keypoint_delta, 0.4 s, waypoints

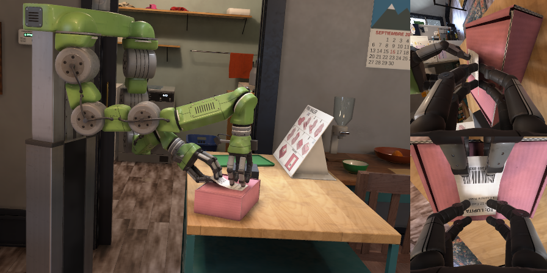R 137 414 1495, 5 100 2, 35 -4 94, 29, tips 18 -22 146, 18 22 147, -18 23 146, -18 -22 147. L 61 417 1523, 82 49 -30, -46 87 17, 0, tips 18 5 146, 18 -7 146, -18 -6 146, -18 6 146. Base. Camera 1364, 1 18 98, 100 -6 0

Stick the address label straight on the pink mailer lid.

R500516500t500500500i500500500m500500500r500500500 L500501499t500493497i500511495m500513493r500490495 B500501500
